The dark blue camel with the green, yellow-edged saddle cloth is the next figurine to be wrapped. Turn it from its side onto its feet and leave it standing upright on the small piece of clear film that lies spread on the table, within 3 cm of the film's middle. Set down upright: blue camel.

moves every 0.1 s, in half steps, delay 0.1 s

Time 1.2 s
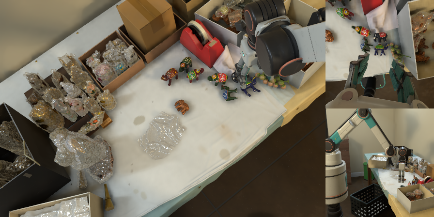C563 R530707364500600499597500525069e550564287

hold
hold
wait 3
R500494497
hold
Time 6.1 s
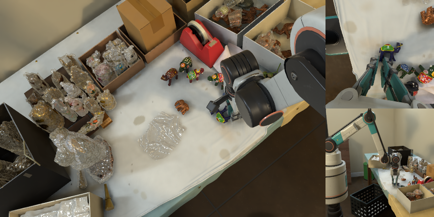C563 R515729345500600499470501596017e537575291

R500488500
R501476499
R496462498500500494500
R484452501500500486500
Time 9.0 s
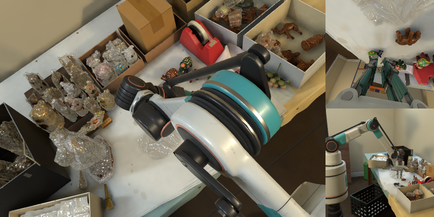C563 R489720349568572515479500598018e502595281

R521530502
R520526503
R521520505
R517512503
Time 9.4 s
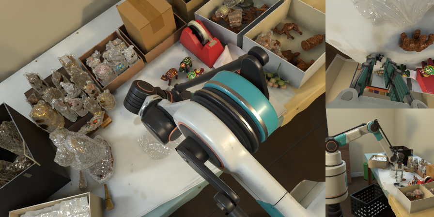C563 R494727350568572515478500598032e502599284

R511506500
hold
R503498500
hold
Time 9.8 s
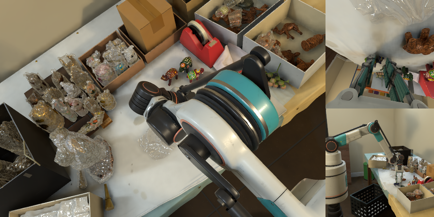C563 R496729350568572515478500598032e503600285

hold
R503498500501500501468
hold
R501496499
R501496499
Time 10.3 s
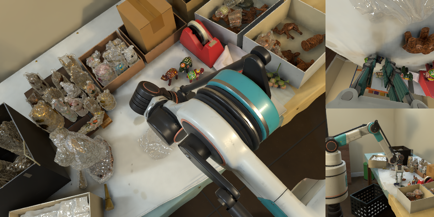C563 R496729350568572516478499598019e503600285

hold
hold
R501494499
R501480499
R501464499499500501500
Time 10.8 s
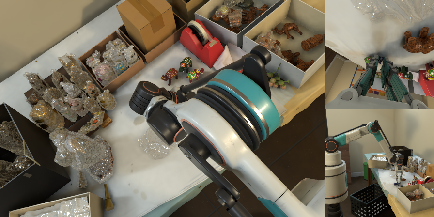C563 R496728350568572516478499598016e503600285

R494446497494500511500
R486438494491500522500
R475452488486502538500
R464472485481506550500
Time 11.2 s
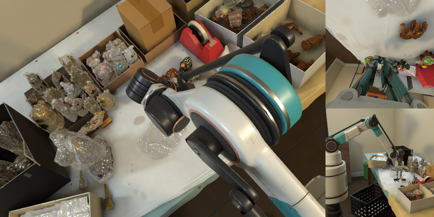C563 R493717349558580511478502598016e507588282

R459486486480508557500
R459490486481510559500
R461488485483512560500
R458486485484514562500
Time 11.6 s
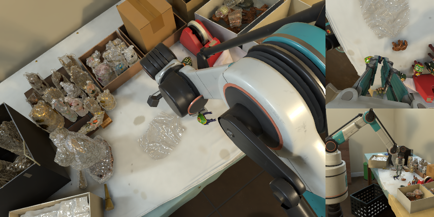C563 R484715346521598496483508598016e518576281

R458488485485516560500
R459488486485518560500
R459486486485520560500
R459486486486522558500
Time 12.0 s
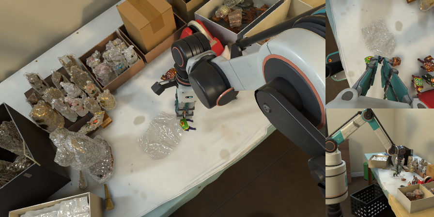C563 R475712342475596485491513599016e527570283

R459488486486524558500
R461492487486526558500
R464504488487524553500
R469522491489520546500
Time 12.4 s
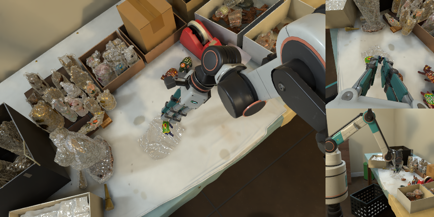C563 R465711340435575485502521598016e533574289

R483538494493512528500
R497546497
R500532497499502501500
R500514497
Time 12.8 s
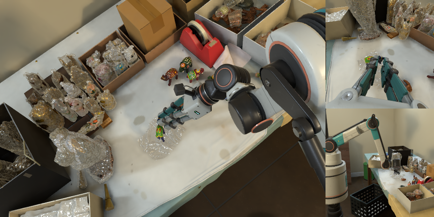C563 R462719339422562488506526596016e532587297

R501504499
hold
hold
hold
R500496497
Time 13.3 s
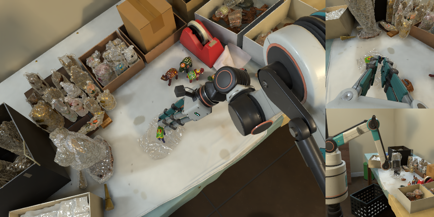C563 R462721339423562488506526596016e532589298

hold
R499496496
hold
hold
hold
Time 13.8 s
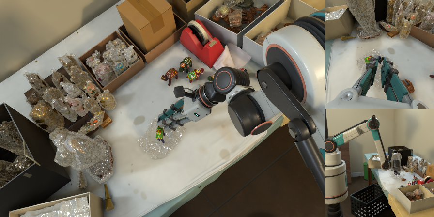C563 R462721338423562488506526596016e532589298

R500498500
R500504500
R500508500
R501508501
R503508500
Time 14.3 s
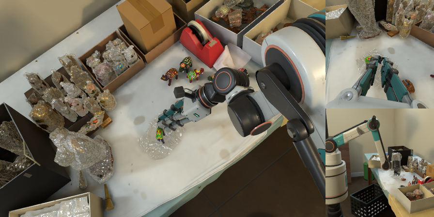C563 R462722339422562488506526596016e531590298

R501506499
R501506499
R501508499
R501508499
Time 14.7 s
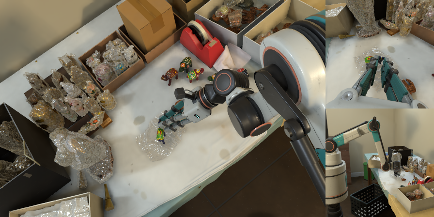C563 R462724339422562488506526596016e531592299

R500506500
R501496499
hold
hold
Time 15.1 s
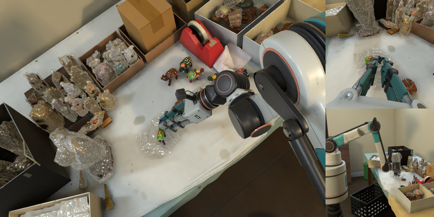C563 R462725339422562488506526596016e531593300

hold
hold
hold
hold
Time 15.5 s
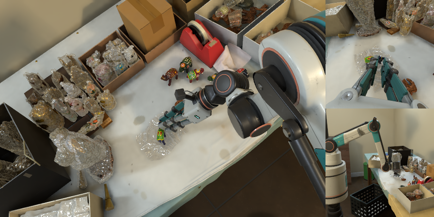C563 R462725339423562488506526596015e531593299

hold
R500498500500500500525
hold
hold
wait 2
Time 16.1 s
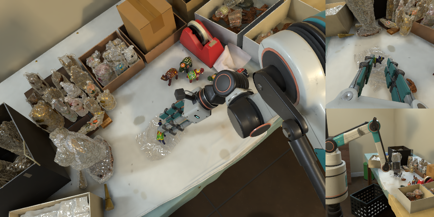C563 R462725339423562488506526596041e531593299

hold
R501496499
R510490499
R520482501
R530474502
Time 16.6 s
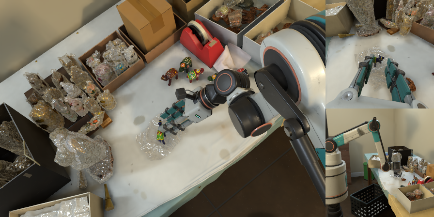C563 R463724339423562488506526596041e531592299

R537468504
R541456505
R541444505
R541436505
